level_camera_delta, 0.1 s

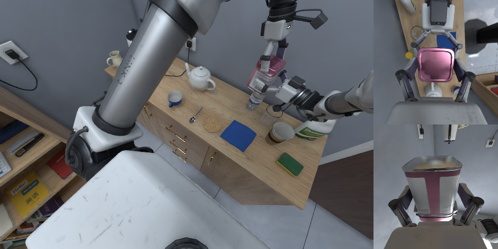R 291 364 431, -65 0 76, -76 0 -65, 96. L 299 315 425, 23 93 -27, -76 0 -65, 81. Camera 673, 0 87 50, 100 0 0

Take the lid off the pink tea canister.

R500500500500500500464 L500499500500500500479
